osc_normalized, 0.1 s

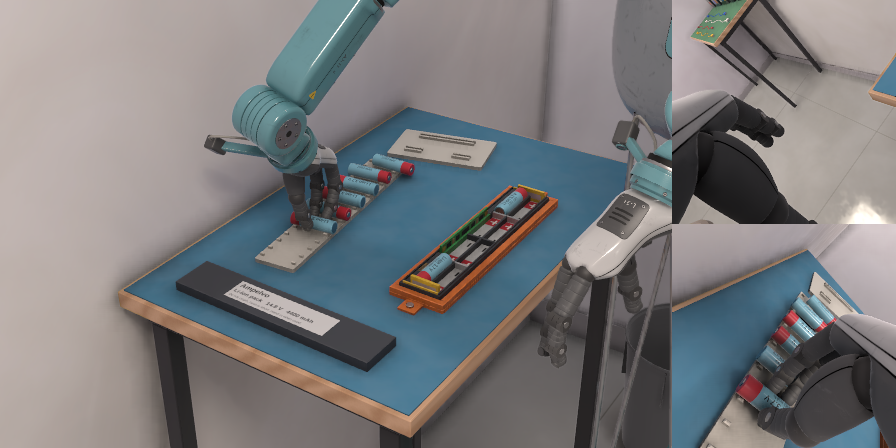R 262 -526 25, -3 -1 -100, -92 -40 3, 13, tips 15 33 124, 22 60 126, 4 61 125. L 282 -25 134, 0 0 -100, -100 0 0, 96, tips 15 12 123, 21 -106 124, 4 -106 125. Base. Camera 957 497 736, -50 -70 -51, -80 60 -3

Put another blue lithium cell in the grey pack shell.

[0.001, 0.001, 0.042, 0.000, 0.000, 0.000, 1.00, 0.000, 0.000, 0.000, 0.000, 0.000, 0.000, 0.000, 0.000, 0.000, 0.000, 0.000, 0.000, 0.000, 0.000, 0.000, -1.00, 0.000, 0.000, 0.000, 0.000, 0.000, 0.000, 0.000, 0.000, 0.000, 0.000, 0.000, 0.000]
